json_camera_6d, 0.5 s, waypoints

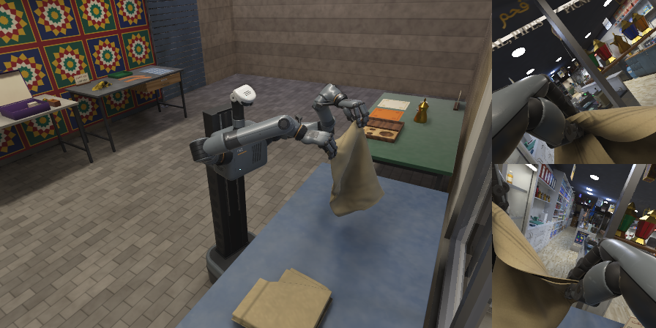R 343 -47 1257, 58 68 45, 68 -10 -73, 0, tips 16 40 124, 24 54 126, 6 51 127, -13 48 120. L 478 -165 1322, 36 93 -11, -36 25 90, 0, tips 14 -36 124, 24 -50 125, 6 -51 125, -13 -48 121. Base. Camera 1071, -5 -87 -49
{"right": {"position": [0.343, -0.047, 1.257], "rotation": [0.450, -0.726, 0.520, 0.677, -0.102, -0.729], "gripper": 0.000, "thumb": [0.016, 0.040, 0.124], "index": [0.024, 0.054, 0.126], "middle": [0.006, 0.051, 0.127], "ring": [-0.013, 0.048, 0.120]}, "left": {"position": [0.478, -0.165, 1.322], "rotation": [-0.861, 0.280, -0.424, -0.361, 0.249, 0.899], "gripper": 0.000, "thumb": [0.014, -0.036, 0.124], "index": [0.024, -0.050, 0.125], "middle": [0.006, -0.051, 0.125], "ring": [-0.013, -0.048, 0.121]}, "base": [0.000, 0.000, 0.000]}

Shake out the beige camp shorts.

{"right": {"position": [0.340, -0.059, 1.253], "rotation": [0.355, -0.667, 0.655, 0.773, -0.184, -0.607], "gripper": 0.000, "thumb": [0.023, 0.079, 0.104], "index": [0.022, 0.031, 0.114], "middle": [0.006, 0.036, 0.119], "ring": [-0.012, 0.048, 0.120]}, "left": {"position": [0.478, -0.168, 1.328], "rotation": [-0.896, 0.254, -0.364, -0.308, 0.236, 0.922], "gripper": 0.000, "thumb": [0.022, -0.073, 0.105], "index": [0.022, -0.027, 0.113], "middle": [0.006, -0.040, 0.119], "ring": [-0.012, -0.048, 0.121]}, "base": [0.000, 0.000, 0.000]}
